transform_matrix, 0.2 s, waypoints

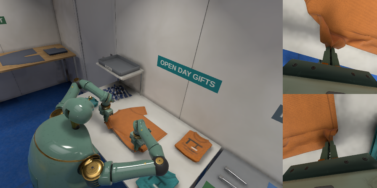R 472 -148 45, -9 0 -100, 4 -100 0, 4. L 419 162 109, -7 0 -100, 18 -98 -1, 3. Base. Camera -9 -687 997, 56 61 -56, 76 -65 5
right matrix: 0.995 0.040 -0.087 0.472 0.040 -0.999 -0.003 -0.148 -0.087 0.000 -0.996 0.045; gripper: 0.004
left matrix: 0.982 0.179 -0.068 0.419 0.179 -0.984 -0.005 0.162 -0.068 -0.008 -0.998 0.109; gripper: 0.003
base: 0.000 0.000 0.000

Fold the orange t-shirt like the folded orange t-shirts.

right matrix: 0.997 0.040 -0.063 0.465 0.040 -0.999 -0.004 -0.149 -0.063 0.002 -0.998 0.041; gripper: 0.001
left matrix: 0.980 0.187 -0.069 0.412 0.188 -0.982 -0.005 0.163 -0.069 -0.008 -0.998 0.104; gripper: 0.002
